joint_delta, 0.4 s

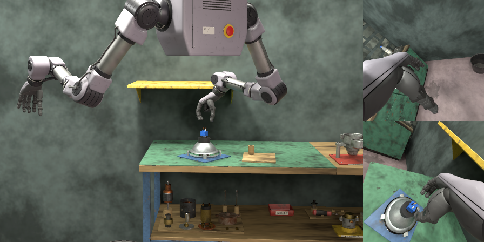R joints -8 30 113 35 -63 -7, 446 -365 199, 2 0 -100, 95 31 2, 50, tips 15 15 125, 23 79 125, 5 79 126, -11 40 65, -27 38 59. L joints 23 24 89 24 -75 -1, 593 425 274, 0 0 -100, -100 0 0, 96, tips 15 12 123, 26 -105 124, 5 -106 125, -16 -106 122, -40 -102 103. Torso joints 685. Base. Camera -1390 1046 530, 81 -56 -15, -57 -82 0

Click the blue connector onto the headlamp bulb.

R387653602539570630520t500490500i501510500m500510500r500500500l500500500 L500500500500500500500 B500500500
